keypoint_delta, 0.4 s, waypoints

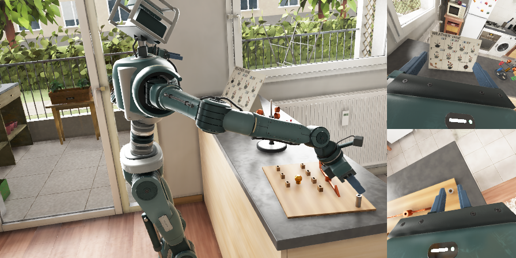R 443 531 871, 61 79 -5, -9 1 -100, 28. L -103 241 1930, 94 29 16, 16 1 -99, 110. Base. Camera 612, -3 33 94, 100 9 0

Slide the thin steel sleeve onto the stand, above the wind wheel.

R512549506 L500500500
